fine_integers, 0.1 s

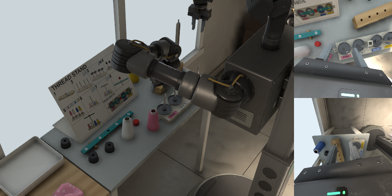R 550 -340 254, 0 0 -100, -99 -17 0, 38. L 475 85 168, 34 -17 -93, -43 -90 0, 62. Camera -303 1138 1309, 46 -57 -68, -78 -63 0
54966,-34006,25368,-24028,20210,-21,3824,47505,8456,16846,29244,-6619,5721,6210

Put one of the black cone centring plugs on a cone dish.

54977,-34001,25363,-24031,20212,-28,3824,48308,14533,16640,29544,-6278,5259,6210
